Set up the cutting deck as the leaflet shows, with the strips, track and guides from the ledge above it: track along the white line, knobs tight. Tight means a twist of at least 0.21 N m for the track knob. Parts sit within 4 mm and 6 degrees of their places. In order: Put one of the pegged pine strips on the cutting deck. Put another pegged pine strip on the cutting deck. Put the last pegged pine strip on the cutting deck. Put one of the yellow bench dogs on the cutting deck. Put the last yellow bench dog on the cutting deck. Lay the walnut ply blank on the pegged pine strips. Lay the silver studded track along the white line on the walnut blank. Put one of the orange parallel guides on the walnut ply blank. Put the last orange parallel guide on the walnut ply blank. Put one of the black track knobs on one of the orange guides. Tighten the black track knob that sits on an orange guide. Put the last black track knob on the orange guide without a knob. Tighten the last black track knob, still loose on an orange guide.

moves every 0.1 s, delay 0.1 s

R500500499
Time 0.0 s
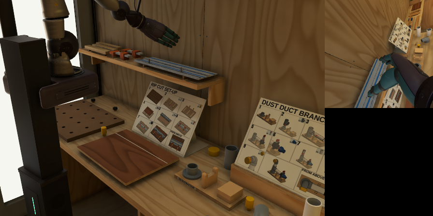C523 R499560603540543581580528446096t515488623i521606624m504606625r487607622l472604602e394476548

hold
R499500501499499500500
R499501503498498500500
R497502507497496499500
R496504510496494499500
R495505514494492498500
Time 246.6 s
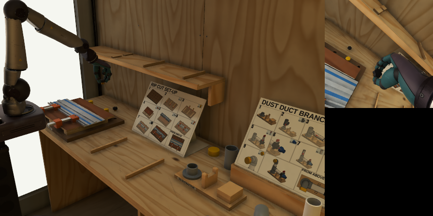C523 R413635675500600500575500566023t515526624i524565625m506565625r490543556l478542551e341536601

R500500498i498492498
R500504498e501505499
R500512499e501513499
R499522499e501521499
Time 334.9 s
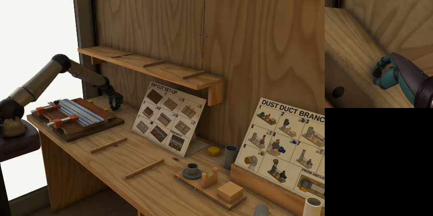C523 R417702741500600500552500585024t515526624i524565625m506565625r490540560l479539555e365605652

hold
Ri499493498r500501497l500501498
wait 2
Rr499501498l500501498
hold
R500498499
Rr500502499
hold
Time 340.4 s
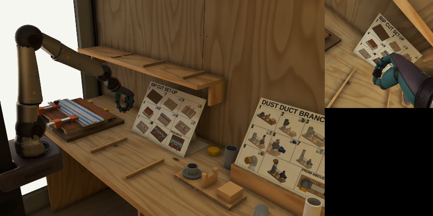C523 R448654618500600500575500566024t515526624i524565625m507565625r490543556l478541551e371556550

hold
hold
R487501505500492502500
R474502512499485503500
R463503517499479505500
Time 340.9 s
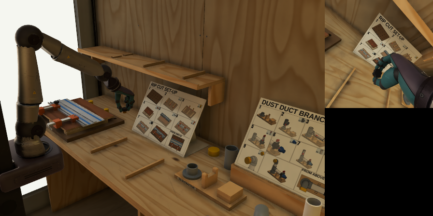C523 R447654618500600500574500567024t515526624i524565625m507565625r490543556l478541551e371556550

R459504520499476505500
R458504521499475506500
R458504521499475506500
R458504521498475506500t502513497
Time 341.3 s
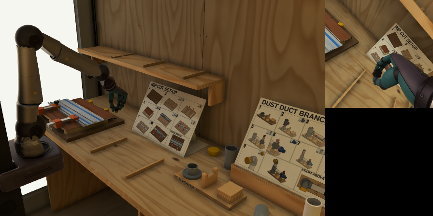C523 R434656625494600497553505585024t515526624i524565625m507565625r490543556l478541551e372556549

R458504520499475506500
R460504520499475505500
R461504519499475505500
R464504519500475505500
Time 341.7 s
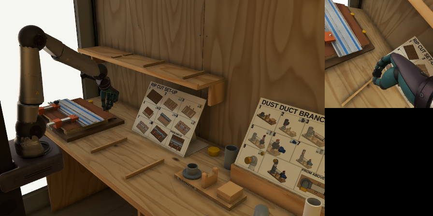C523 R422657631490599494531509595024t516526624i524565625m506564625r490543556l478541551e374556550

R467503518500475504500
R470503517501475504500
R472503516501475503500
R473503516501474503500
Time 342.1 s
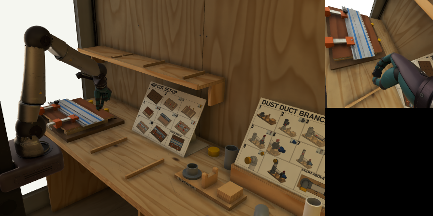C523 R412658638488599490504510599024t516526624i524565625m506564625r490543556l478541551e378557554

R475503515501474502500
R476503515501475502500
R477503514502475502500
R479503514502475502500
